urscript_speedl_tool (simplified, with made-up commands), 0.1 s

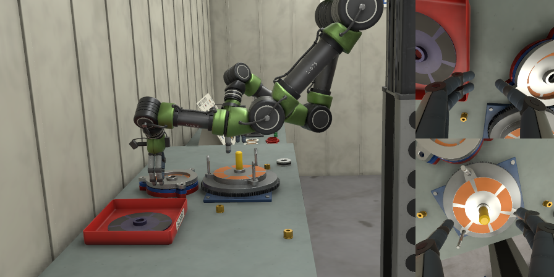R 72 358 1617, 2 100 5, 38 -5 92, 111, tips 0 -65 146, 12 63 147, -12 63 147. L -178 424 1471, 0 100 4, 13 -4 99, 36, tips 0 27 145, 12 -26 147, -12 -26 146. Base. Camera 519, -1 20 98, 100 6 0

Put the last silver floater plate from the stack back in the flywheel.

right: speedl(in_tool([0.110, 0.006, -0.001, 0.08, 0.02, -0.13]), a=5)
right: rq_move(68)
right: set_thumb([0.000, 0.049, 0.000])
right: set_index([0.000, -0.045, 0.000])
right: set_middle([0.000, -0.050, 0.000])
left: speedl(in_tool([0.000, 0.000, 0.000, 0.00, 0.00, 0.00]), a=5)
left: rq_move(181)
left: set_thumb([0.000, 0.000, 0.000])
left: set_index([0.000, 0.000, 0.000])
left: set_middle([0.000, 0.000, 0.000])
set_base([0.000, 0.000, 0.00])
